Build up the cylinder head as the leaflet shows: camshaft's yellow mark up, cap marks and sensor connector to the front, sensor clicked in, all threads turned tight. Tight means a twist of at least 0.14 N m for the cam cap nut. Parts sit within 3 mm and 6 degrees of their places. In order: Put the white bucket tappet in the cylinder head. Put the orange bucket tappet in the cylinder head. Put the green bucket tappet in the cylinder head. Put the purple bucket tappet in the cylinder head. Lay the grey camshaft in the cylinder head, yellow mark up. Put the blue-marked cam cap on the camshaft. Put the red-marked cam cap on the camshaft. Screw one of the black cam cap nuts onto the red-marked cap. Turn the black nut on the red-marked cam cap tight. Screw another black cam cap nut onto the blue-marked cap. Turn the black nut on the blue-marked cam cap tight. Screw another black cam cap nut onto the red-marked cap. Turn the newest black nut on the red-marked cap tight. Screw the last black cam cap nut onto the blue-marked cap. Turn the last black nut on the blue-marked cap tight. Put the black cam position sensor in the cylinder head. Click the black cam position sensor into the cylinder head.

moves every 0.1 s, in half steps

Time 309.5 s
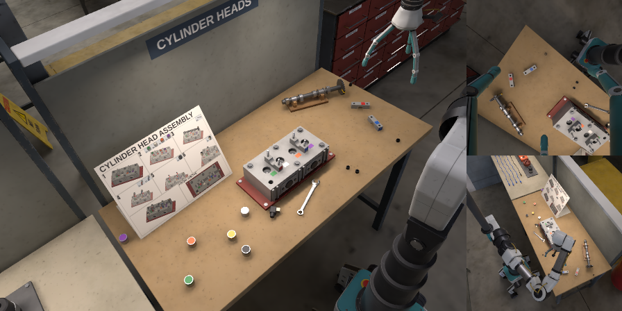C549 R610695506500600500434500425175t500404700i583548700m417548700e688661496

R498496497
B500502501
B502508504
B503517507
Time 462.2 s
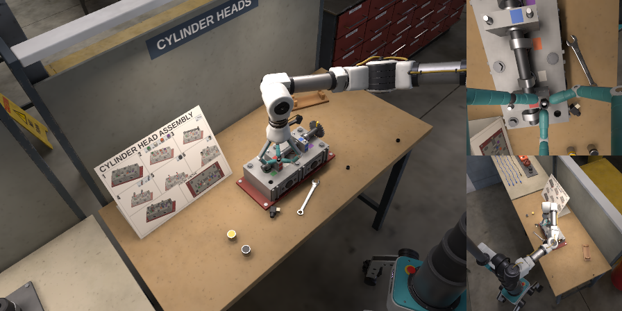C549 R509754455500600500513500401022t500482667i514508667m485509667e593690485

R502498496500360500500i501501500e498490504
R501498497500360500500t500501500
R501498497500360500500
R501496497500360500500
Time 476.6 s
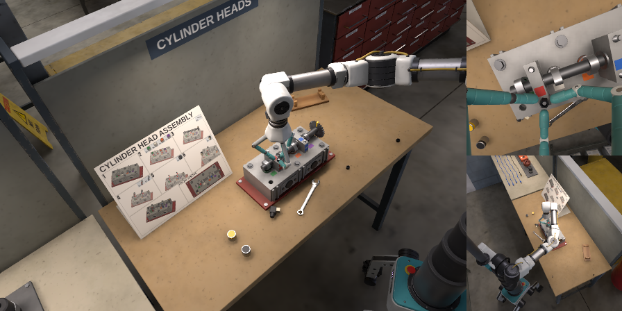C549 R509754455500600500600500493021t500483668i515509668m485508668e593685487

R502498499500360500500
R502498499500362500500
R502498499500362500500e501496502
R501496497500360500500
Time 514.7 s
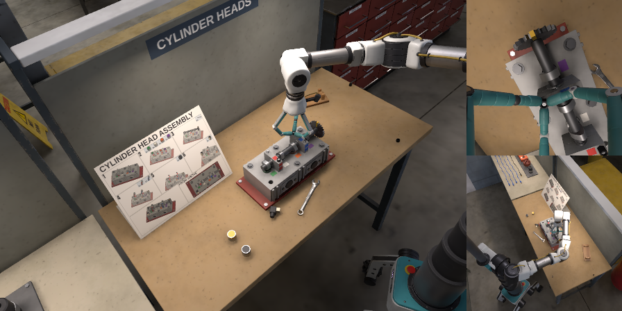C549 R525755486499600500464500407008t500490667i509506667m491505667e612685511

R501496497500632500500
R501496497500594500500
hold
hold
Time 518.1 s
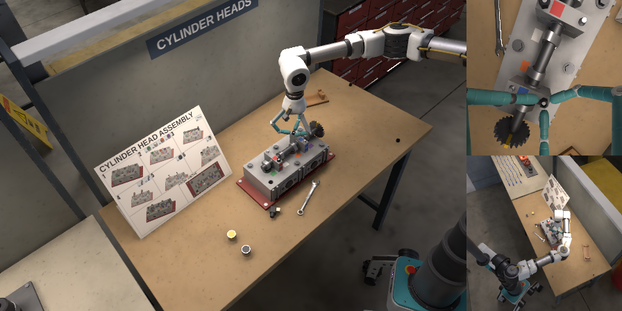C549 R525753486500600500436500577021t500483667i515508667m485509668e610676512

R501498497500368500500
R502498496500408500500
R501498497500452500500
hold
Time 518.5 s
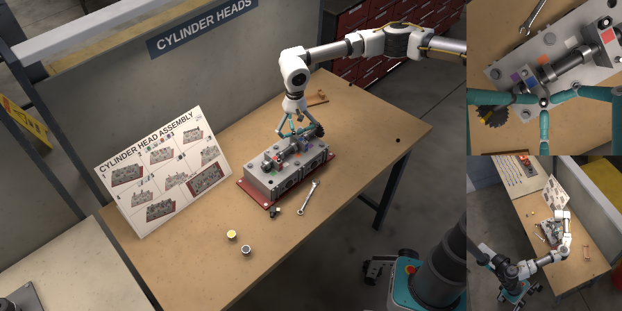C549 R525754486500600500407500536021t500483667i515508667m485509668e610676513

hold
hold
Rt500503500i498499501m502499500
R502498496500502500500t500505500i496498501m504497500
R502498496500504500500t500505500i496498500m504497500
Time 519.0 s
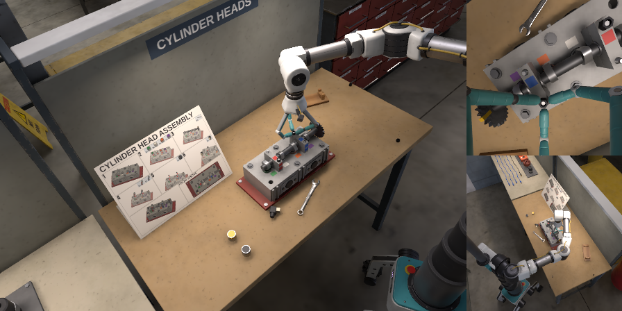C549 R525754486500600500407500536015t500487667i512507668m487507668e610676512

R503498498500508500500t500505500i495497500m504498500
R502496499500518500500t500499500i495497500m505498500
R501496497500534500500i499500500m501500500
R501498497500572500500t500509494i491495493m509495494
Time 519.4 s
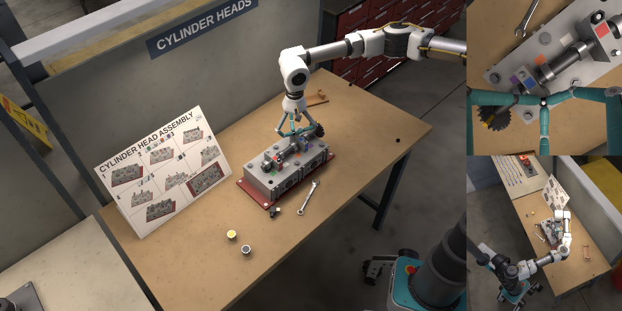C549 R525754486500600500413500549011t500487667i509505668m490506668e610676513

R501498497500608500500t500517490i483491487m516490488
R501498497500632500500t500517490i482490487m518489487
R501498497500642500500t500514492i480488486m521488485
R501498497500644500500t500516490i478486483m524487482
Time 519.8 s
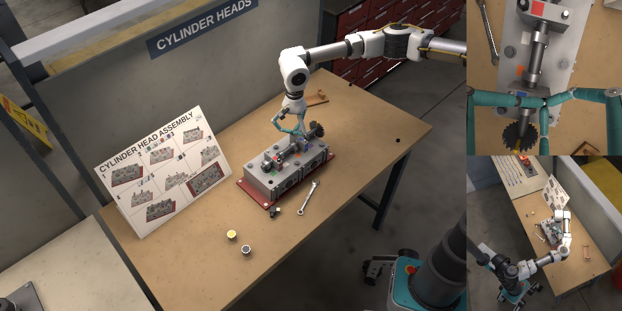C549 R525754486500600500472500596007t500492664i508505667m490505667e610677512

R501498497500646500500t500517489i476485481m526486480
R502498496500646500500e501518497
R502498496500646500500
R502498496500646500500
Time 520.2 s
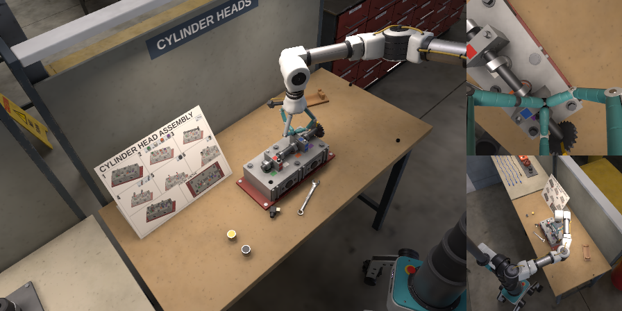C549 R525754487500600499556501583007t500492664i508506666m490506667e611679512

R502498496502644499500
R502498495502644499500t500517490m527487479
R500498496502644499500
R500498496500646500500
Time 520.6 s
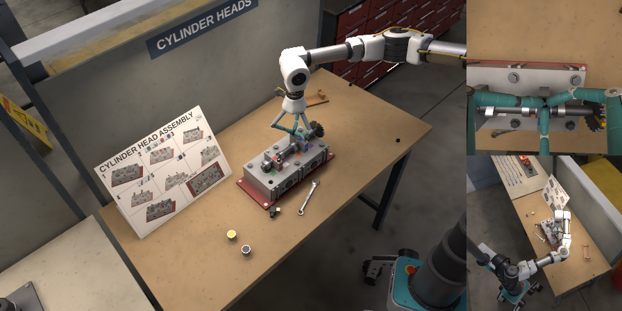C549 R525754487500600500599500510007t500492664i508506666m490506667e611680512

R500498496500646500500
R500498496500646500500
R500498496500646500500
R500498496500646500500
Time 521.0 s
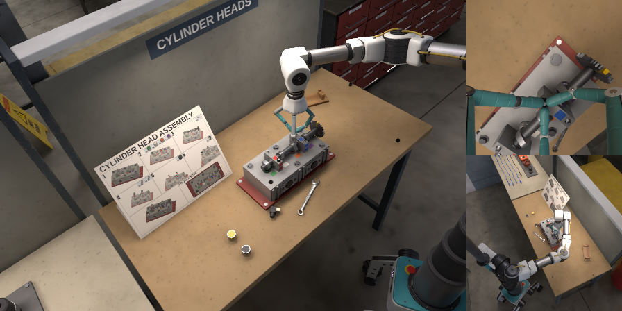C549 R525754487499600500571500430007t500492664i508506666m490506667e611682512

R500498496500646500500
R500498496502644499500t500516491i475485481m528487478
R498498497500642500500
R498498497500624500500
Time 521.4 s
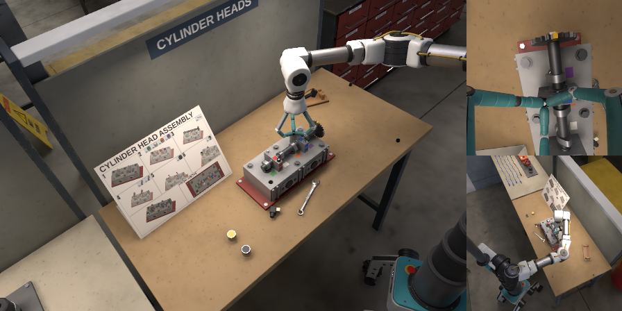C549 R525754486499600500493500400007t500492664i508506666m490506667e611684511

R498498497500602500500
R498498497500578500500
R498498497500562500500
R499498498500548500500
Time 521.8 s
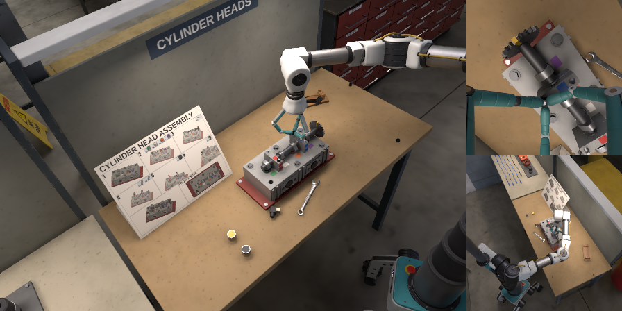C549 R525754486499600500449500414008t500492665i510505667m492507667e611686511

R501498497500538500500i473488481m527487478
R501500497500524500500
hold
Ri471489480m524485479
